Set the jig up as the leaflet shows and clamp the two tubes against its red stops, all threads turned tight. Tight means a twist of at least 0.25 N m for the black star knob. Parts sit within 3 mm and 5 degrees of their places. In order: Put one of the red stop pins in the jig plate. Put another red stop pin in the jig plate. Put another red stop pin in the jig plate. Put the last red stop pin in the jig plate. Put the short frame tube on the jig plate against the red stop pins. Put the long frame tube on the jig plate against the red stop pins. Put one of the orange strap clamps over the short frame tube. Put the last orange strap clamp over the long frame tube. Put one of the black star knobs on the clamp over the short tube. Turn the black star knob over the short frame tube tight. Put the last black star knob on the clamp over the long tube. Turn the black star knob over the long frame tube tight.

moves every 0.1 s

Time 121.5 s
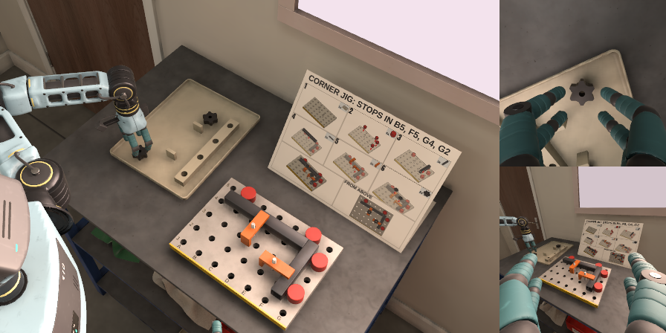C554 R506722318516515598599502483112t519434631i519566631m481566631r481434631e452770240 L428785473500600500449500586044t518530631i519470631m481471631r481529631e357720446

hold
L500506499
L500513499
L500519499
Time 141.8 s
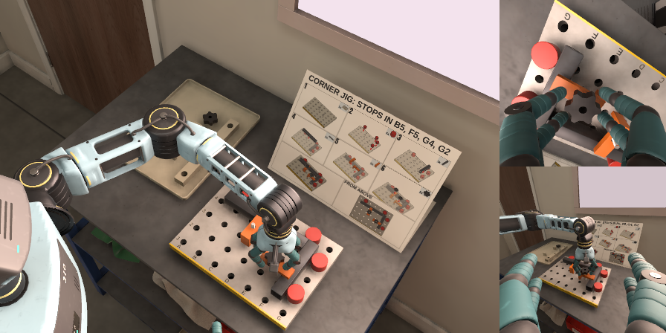C554 R506722317516515598599502483112t519434631i519566631m481566631r481434631e451771240 L519778383500600500400500503040t519528630i519472631m481472631r481528631e459723431

L499500500500437500500r500499500
L499500501500435500500
L498500501500435500500
L498499501500435500500e501497500
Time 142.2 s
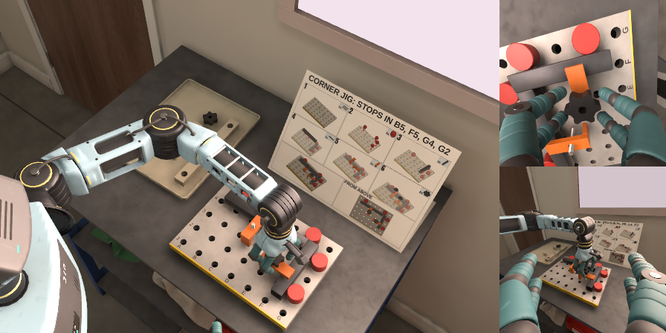C554 R506722317516515598599502483112t519434631i519566631m481566631r481434631e451771240 L519778383500600500428500431039t518527630i519472631m481472631r481528631e459723431

L499499500500436500500
L499499500501436500500
L499499500501436500500
L498500500500435500500
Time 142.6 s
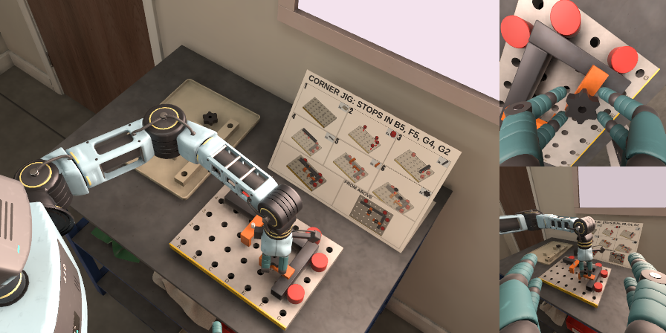C554 R506722317516515598599502483112t519434631i519566631m481566631r481434631e452771240 L519778383499600500500500400039t518527630i519472631m481472631r481528631e459723431

L499500500500435500500
L499500501500435500500
L499499501501436500500
L499499500501436500500
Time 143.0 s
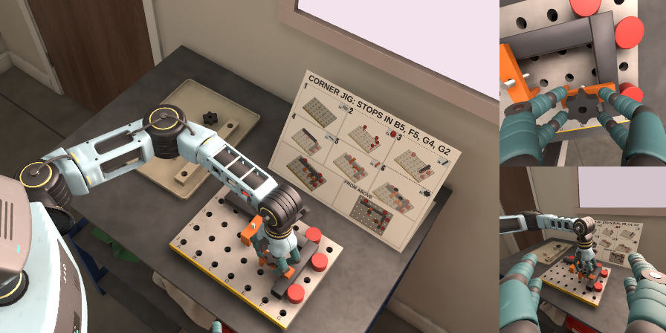C554 R506722317516515598599502483112t519434631i519566631m481566631r481434631e452771240 L519778383499600500572500431039t518527630i519472631m481472631r481528631e459723431

L499499500500436500500
L499499500500435500500
L499499500500435500500
L498500500501435500500
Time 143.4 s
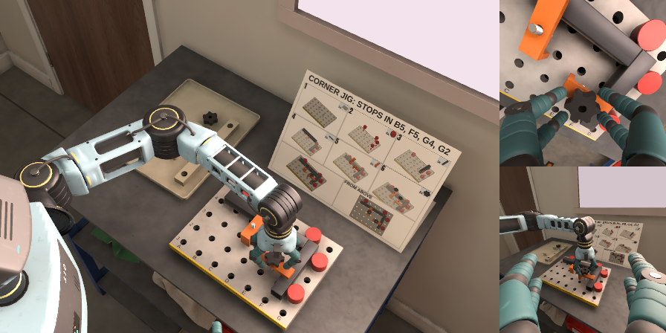C554 R506722317516515598599502483112t519434631i519566631m481566631r481434631e452771240 L519778383500600500600500504039t518527630i519472631m481472631r481528631e459723431

L498500500501436500500
L499500500500436500500e501497499
L499499500500435500500
L499499501500435500500
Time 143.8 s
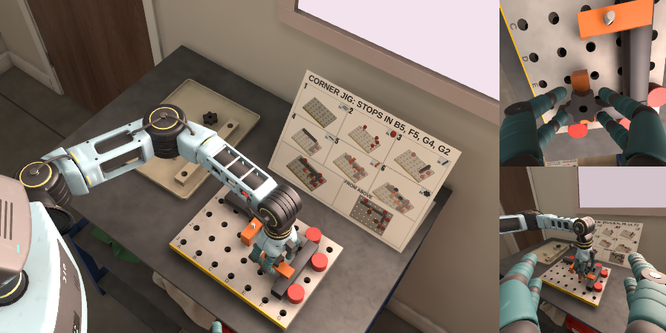C554 R506722317516515598599502483112t519434631i519566631m481566631r481434631e451770240 L519778383500600500574500568039t518527630i519472631m481472631r481528631e459723431

L499499501500435500500
L499500501500436500500
L499500500500436500500
L499499500500448500500
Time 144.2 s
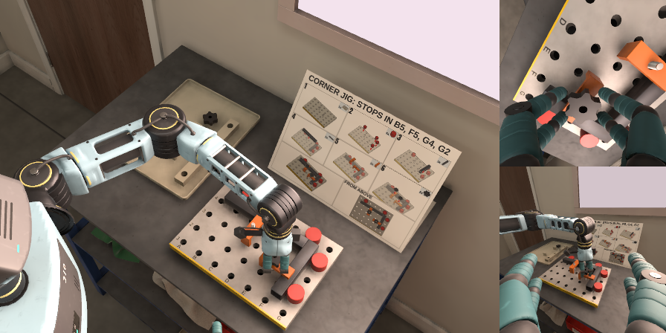C554 R506722317516515598599502483112t519434631i519566631m481566631r481434631e451770240 L519778383500600500493500600039t518527630i519472631m481472631r481528631e459723431

L499499500500469500500
hold
L498500500500497500500
hold
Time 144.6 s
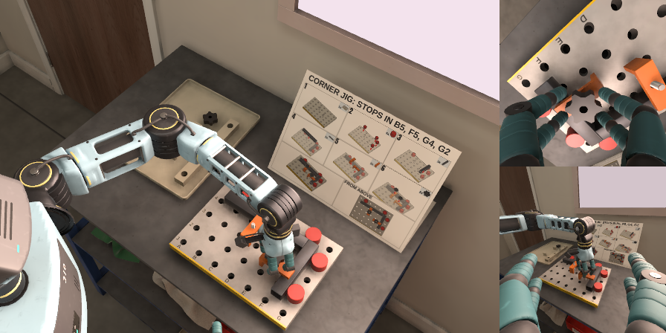C554 R506722317516515598599502483112t519434631i519566631m481566631r481434631e451770240 L519778383500600500475500597039t518527630i519472631m481472631r481528631e459723431

hold
L499499501
hold
Lt500496500i500504500m500504500r500496500
hold
L499499500500501500500i500504500m500504500r500496500
Lt500496500i500504500m500504500r500496500
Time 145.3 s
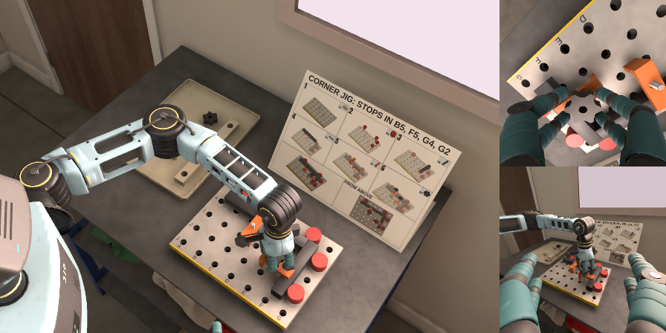C554 R506722317516515598599502483112t519434631i519566631m481566631r481434631e451770240 L519778383500600500475500597033t518524630i519475631m481475631r481524631e459723431

L499500500500502500500t500496501i500504501m500504501r500496501
L499500500500503500500t500501500i500504500m500504500r500496500
L499500500500506500500t500502500i500504500m500499500r500501500
L499500500500518500500t500494499i500507498m500508498r500492498
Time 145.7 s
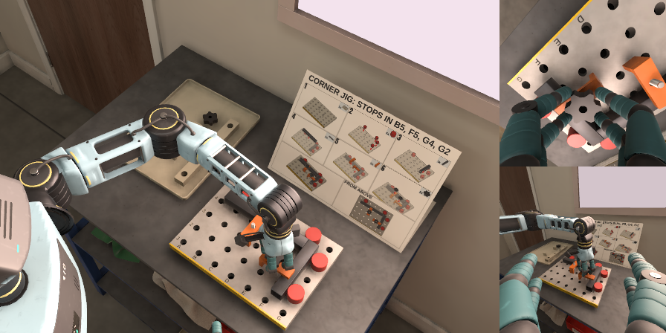C554 R506722317516515598599502483112t519434631i519566631m481566631r481434631e451770240 L519778383499600500479500598029t518523631i519479631m481478631r481522631e459723431

L499500500500531500500t500483495i500522491m500522491r500477491
L499499500500546500500t500476490i500533483m500533484r500465483
L499499500499556500500t500476489i500535480m500534481r500464480
L499499500499562500500t500475488i500538477m500537478r500462477
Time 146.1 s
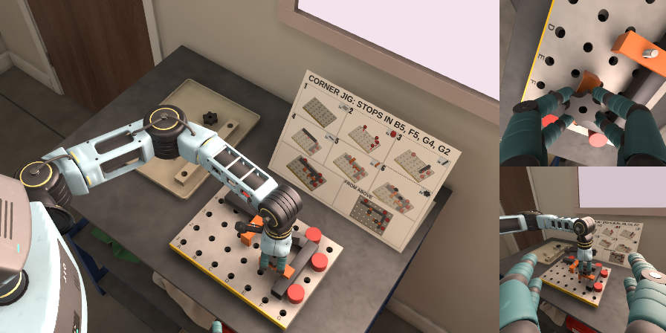C554 R506722317516515598599502483112t519434631i519566631m481566631r481434631e451770240 L519778383499600500520500598022t519519630i519481630m481482630r481519631e459723430

L498499500500564499500m500536479r500463478
L498499500500564499500
L499499500500564500500m500535479
L499499501500564500500
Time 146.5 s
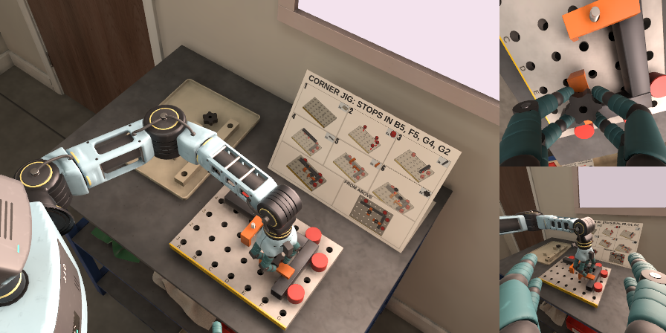C554 R506722317516515598599502483112t519434631i519566631m481566631r481434631e451770240 L519779383499600500588500547021t520518630i519481630m481483630r481518630e459723431

L499499501500564500500
L499499500500564499500
L499499500500564500500
L499499500499564500500
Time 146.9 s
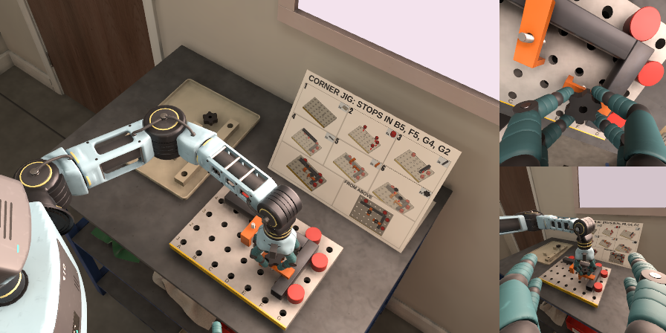C554 R506722317516515598599502483112t519434631i519566631m481566631r481434631e451770240 L519779383500600500598500479021t520518630i519481630m481483630r481518630e459724431

L499499500499564500500
L499499500499564499500e500495501
L499499500500564499500
L499498500500564500500
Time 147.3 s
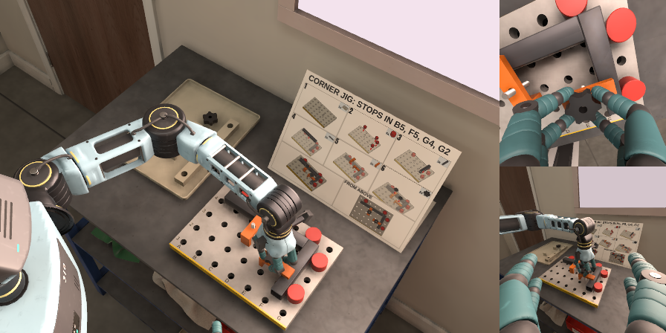C554 R506722317516515598599502483112t519434631i519566631m481566631r481434631e451770240 L519779383500600500545500411021t520518630i519481630m481483630r481518630e458722431

L500499500500564500500
L500499500499564500500
L499499499499564500500
L499499499499564500500t498477489i501538477m501535479r501464479
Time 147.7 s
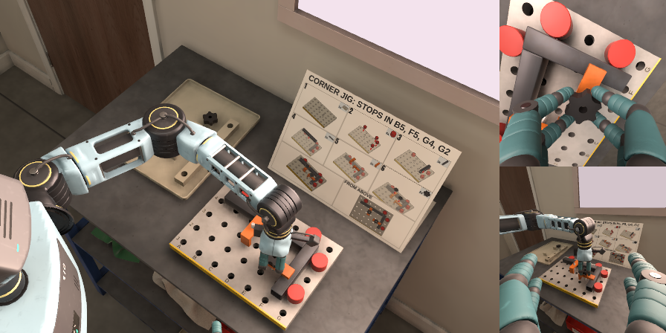C554 R506722317516515598599502483112t519434631i519566631m481566631r481434631e451770240 L519779384500600500467500405021t520518629i519481630m481483630r481518630e459723431

L499499499500564500500i501538477m501535479r501464479
L499499499500564500500i501538477m501535479r501464479
L499499499500564500500i501538477m501535479r501464479
L499499499499564500500t498477489i502538477m502535479r502464479
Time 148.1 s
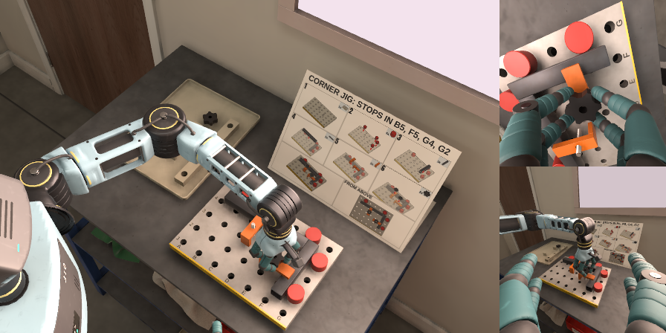C554 R506722317516515598599502483112t519434631i519566631m481566631r481434631e451770240 L519779384500600500414500448021t520518630i519481630m481483630r481518630e459723431

L499499499499564500500i502538477m502535479r502464479
L499499499500564500500i502538477m502535479r502464479
L498499499500560500500i502538477m502535479r502464479
L498499499500542501500i502538477m502535479r502464479
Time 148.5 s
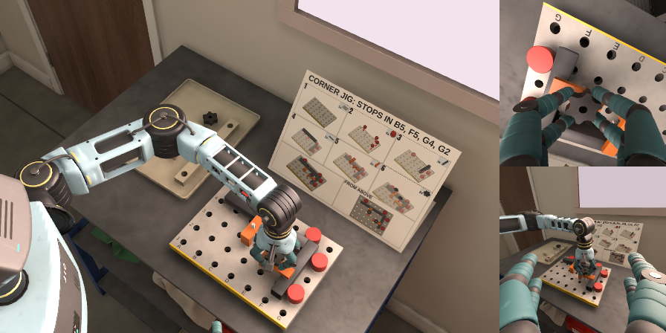C554 R506722317516515598599502483112t519434631i519566631m481566631r481434631e451770240 L519779383500600500406500533021t520518630i519481630m481483630r481518630e458723431

L498498499500521501500i502538477m502535479r502464479
Li502538477m502535479r502464479
Li502538477m502535479r502464479
L498498499500500500500i502538477m502535479r502464479
Li502538477m502535479r502464479
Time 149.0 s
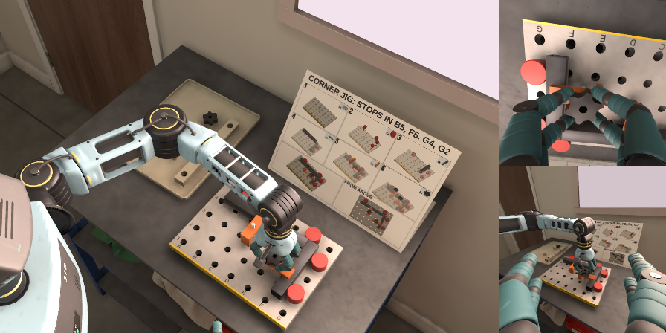C554 R506722317516515598599502483112t519434631i519566631m481566631r481434631e451770240 L519779383500600500414500550021t520518630i519481630m481483630r481518630e459723431

Lt499482493i502530485m502528486r502472486
L498499499500499500500t499494498i501511496m501510496r501490496
L498499499500498500500t500501500i500499500m500499500r500501500
L498499499500497500500t500503500i500497500m500497500r500503500
L498499499500494500500t500504500i500496500m500495500r500504500
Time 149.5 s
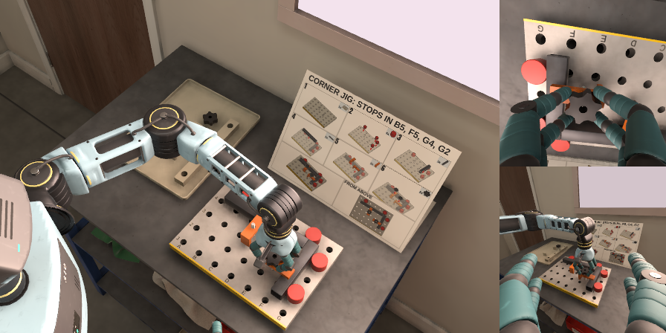C554 R506722317516515598599502483112t519434631i519566631m481566631r481434631e451770240 L519779383500600500413500549026t520521630i519478631m481480630r481521631e458723431

L498499499500484500500t499507500i500494500m500492500r500507500
L498499500500473500500t499507500i500494500m500492500r500507500
L499499500500457500500t499503501m500495501
L499500501500445500500i500499501m500499501r500502501
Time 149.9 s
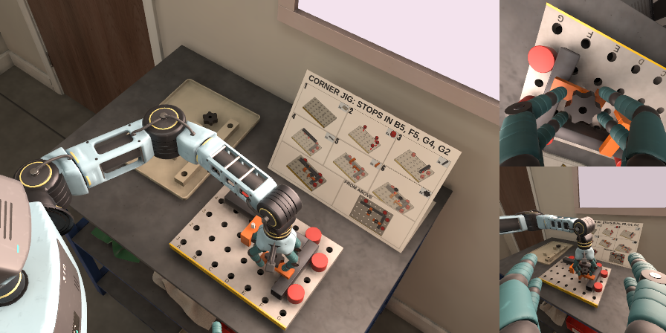C554 R506722317516515598599502483112t519434631i519566631m481566631r481434631e451770240 L519778383500600500401500513039t519528631i519472631m481472631r481528631e458723431

L499500501500438500500
L499500501500436500500r500499500e501498499
L499499500500435500500r500499500
L498499500500434500500
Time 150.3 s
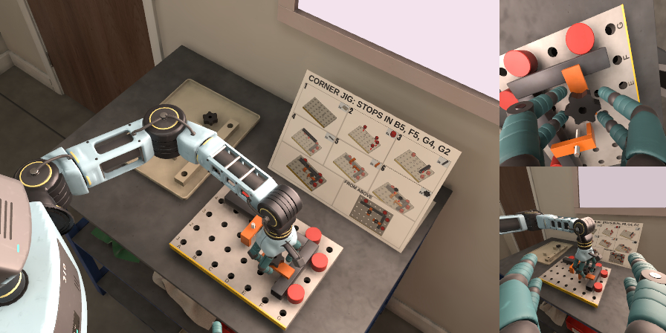C554 R506722317516515598599502483112t519434631i519566631m481566631r481434631e451770240 L519779383500600500422500438038t519527631i519473632m481473631r481528631e459723431

L498499500500434500500
L499500501500435500500
L499500501500435500500
L499499500501435500500
